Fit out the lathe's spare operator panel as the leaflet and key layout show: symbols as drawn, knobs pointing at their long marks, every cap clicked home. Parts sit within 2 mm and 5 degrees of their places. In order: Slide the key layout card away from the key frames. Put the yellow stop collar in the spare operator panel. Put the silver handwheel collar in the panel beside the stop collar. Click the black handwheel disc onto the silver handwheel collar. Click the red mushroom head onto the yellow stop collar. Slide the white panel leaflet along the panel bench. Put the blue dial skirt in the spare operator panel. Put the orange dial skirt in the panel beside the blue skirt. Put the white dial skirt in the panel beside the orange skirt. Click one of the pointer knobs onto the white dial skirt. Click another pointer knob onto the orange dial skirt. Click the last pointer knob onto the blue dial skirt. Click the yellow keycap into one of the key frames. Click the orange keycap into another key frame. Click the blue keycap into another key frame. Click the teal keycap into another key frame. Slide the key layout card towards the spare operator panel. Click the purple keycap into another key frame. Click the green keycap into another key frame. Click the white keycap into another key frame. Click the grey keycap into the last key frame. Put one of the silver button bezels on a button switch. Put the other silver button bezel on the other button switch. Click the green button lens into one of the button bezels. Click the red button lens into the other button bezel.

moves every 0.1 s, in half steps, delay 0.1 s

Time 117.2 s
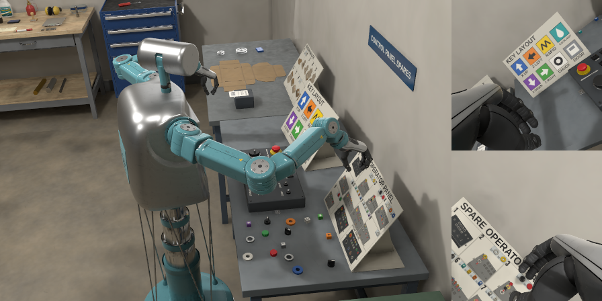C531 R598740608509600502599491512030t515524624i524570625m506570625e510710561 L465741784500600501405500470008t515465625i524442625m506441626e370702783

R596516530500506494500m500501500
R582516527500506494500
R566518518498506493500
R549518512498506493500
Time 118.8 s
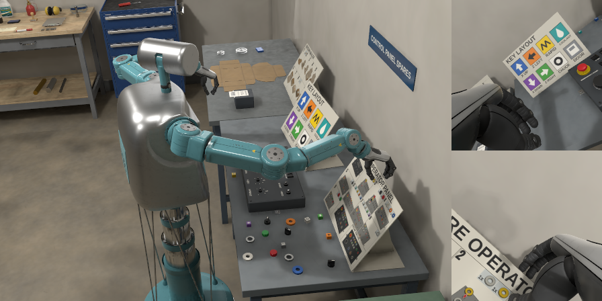C531 R620756615514599501599486504034t515522624i524572625m506571625e522715586 L465741784500600501405500470008t515465625i524442625m506441626e370702783

R498508500
hold
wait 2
Rt500504500i500496500m500496500
hold
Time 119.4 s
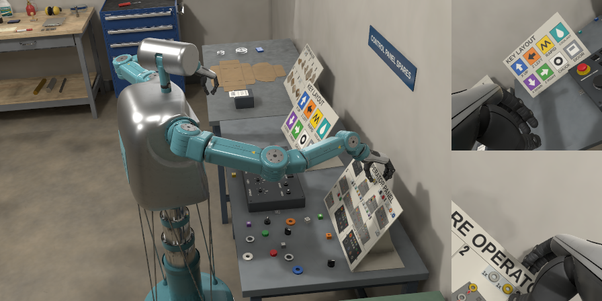C531 R620758615514599501599486504034t515522624i524572625m506571625e522717586 L465741784500600501405500470008t515465625i524442625m506441626e370702783

Rt500504500i500496500m500496500
Rt500504500i500496500m500495500
Ri500496500
Rt500503500i500496500m500495500
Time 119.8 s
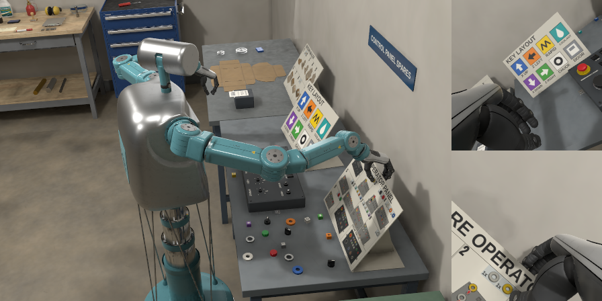C531 R620758615514599501599486504025t515527624i524567625m506566625e522717586 L465741784500600501405500470008t515465625i524442625m506441626e370702783

Rt500504500i500496500m500495500
Ri500496500m500495500
Rt500504500i500495500m500495500
Rt500504500i500495500m500495500
